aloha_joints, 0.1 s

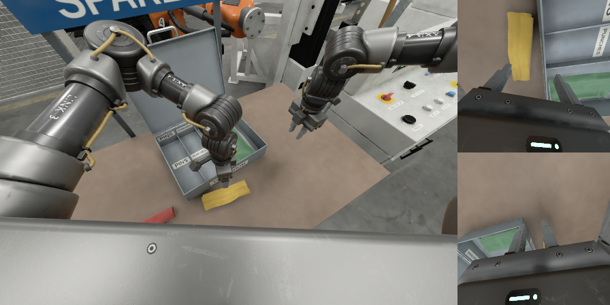R joints 107 32 -114 108 -71 9 43, 506 -238 1030, 0 1 -100, -85 -53 -1, 30. L joints 95 1 -109 121 -71 -6 133, 361 33 956, 1 -1 -100, 97 25 0, 87. Torso joints 812. Base. Head 2 58. Camera 119 2 1493, 53 2 -85, 4 -100 0
[1.661, 0.012, -1.908, 2.107, -1.233, -0.099, 2.319, 0.79, 1.867, 0.564, -1.990, 1.889, -1.241, 0.159, 0.745, 0.27, 0.812, 0.000, 0.000, 0.000, 0.036, 1.013]

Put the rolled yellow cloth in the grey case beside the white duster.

[1.632, -0.052, -1.949, 2.139, -1.211, -0.152, 2.504, 0.79, 1.886, 0.610, -1.996, 1.914, -1.250, 0.162, 0.878, 0.27, 0.813, 0.000, 0.000, -0.001, 0.038, 1.013]
